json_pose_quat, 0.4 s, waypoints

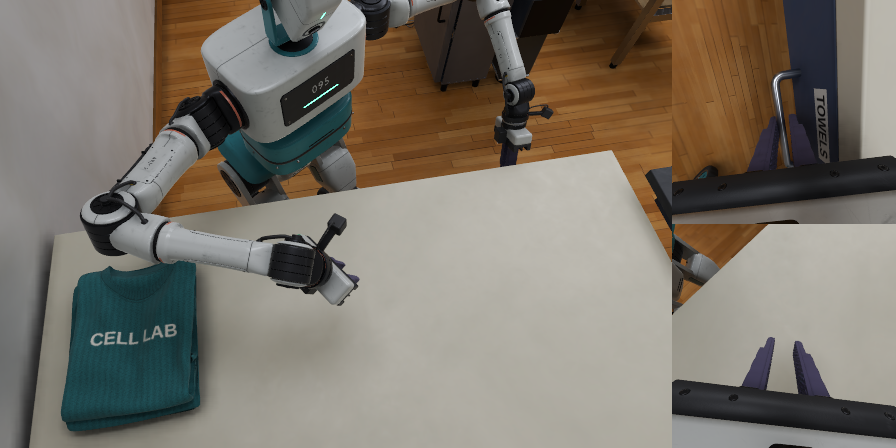R 463 -216 991, 0 42 -91, 100 1 0, 30. L 469 416 696, 35 -22 -91, 77 -48 42, 17. Base. Camera 715 -446 1871, -35 29 -89, 67 74 -2
{"right": {"position": [0.463, -0.216, 0.991], "rotation": [0.154, -0.687, -0.694, -0.152], "gripper": 0.030}, "left": {"position": [0.469, 0.416, 0.696], "rotation": [0.187, 0.854, 0.474, 0.104], "gripper": 0.017}, "base": [0.000, 0.000, 0.000]}

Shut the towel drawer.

{"left": {"position": [0.460, 0.421, 0.708], "rotation": [0.192, 0.853, 0.474, 0.104], "gripper": 0.023}}
